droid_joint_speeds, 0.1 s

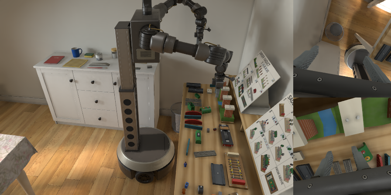R joints 81 18 -106 84 -71 -6 -17, 536 -156 911, 0 0 -100, -13 -99 0, 46. L joints -55 131 32 106 -55 13 140, 482 440 1060, 0 0 -100, 0 -100 0, 110. Torso joints 854. Base. Camera 137 -1453 1716, -6 84 -54, 100 6 -3

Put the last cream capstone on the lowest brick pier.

[-0.23, -0.35, -0.04, -0.26, 0.10, -0.15, 0.10, 0.58, 0.00, 0.00, 0.00, 0.01, 0.00, 0.00, 0.00, 0.00, 0.000, 0.000, 0.000, 0.00]
